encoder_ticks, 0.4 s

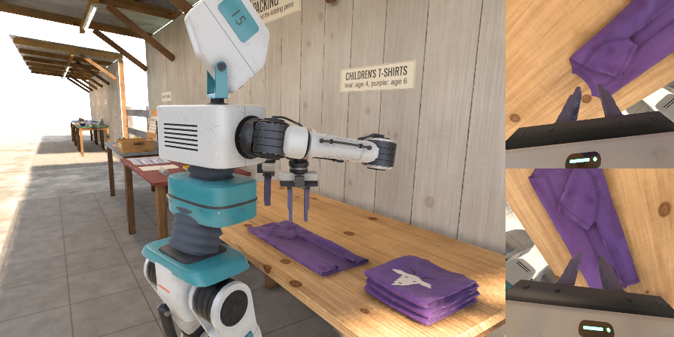R joints 80 35 -89 123 -101 90 45, 344 -106 117, 1 -1 -100, 68 -73 1, 42. L joints 92 33 -101 104 -90 80 27, 430 124 115, -2 0 -100, -70 -72 1, 42. Torso joints 381. Base. Camera -606 -830 506, 70 70 -18, 71 -71 0
2956,2450,1030,3451,904,3077,2563,42,3090,2427,896,3237,1019,2960,2353,42,381,0,0,2048

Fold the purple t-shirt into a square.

2939,2351,1037,3412,888,3095,2803,42,3077,2366,906,3101,1037,2968,2392,42,381,0,0,2048
